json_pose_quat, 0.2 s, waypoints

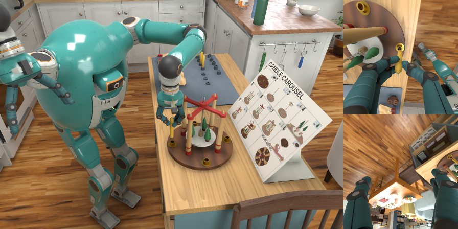R 334 -387 339, 34 0 -94, 0 100 0, 126, tips 0 -75 146, 12 74 147, -12 74 147. L 464 -16 132, -5 9 -100, -73 -68 -3, 2, tips 0 10 145, 12 -11 146, -12 -9 146. Base. Camera 901 -633 728, -46 66 -60, 82 58 1
{"right": {"position": [0.334, -0.387, 0.339], "rotation": [0.174, -0.002, 0.985, 0.000], "gripper": 0.126, "thumb": [0.000, -0.075, 0.146], "index": [0.012, 0.074, 0.147], "middle": [-0.012, 0.074, 0.147]}, "left": {"position": [0.464, -0.016, 0.132], "rotation": [0.031, -0.916, 0.397, 0.039], "gripper": 0.002, "thumb": [0.000, 0.010, 0.145], "index": [0.012, -0.011, 0.146], "middle": [-0.012, -0.009, 0.146]}, "base": [0.000, 0.000, 0.000]}

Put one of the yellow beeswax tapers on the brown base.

{"left": {"position": [0.467, -0.015, 0.121], "rotation": [0.033, -0.915, 0.401, 0.034], "gripper": 0.000, "thumb": [0.000, 0.005, 0.143], "index": [0.012, -0.006, 0.144], "middle": [-0.012, -0.005, 0.144]}}
